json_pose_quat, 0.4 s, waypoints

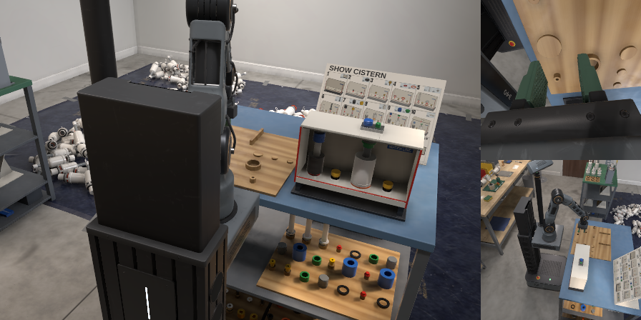R 375 93 140, -1 -1 -100, 100 -3 -1, 41. Base. Camera -730 -365 701, 83 29 -48, 35 -94 3
{"arm": {"position": [0.375, 0.093, 0.140], "rotation": [0.000, -0.719, -0.695, 0.007], "gripper": 0.041}, "base": [0.000, 0.000, 0.000]}

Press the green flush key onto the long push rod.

{"arm": {"position": [0.349, 0.185, 0.055], "rotation": [0.004, -0.719, -0.695, 0.002]}}
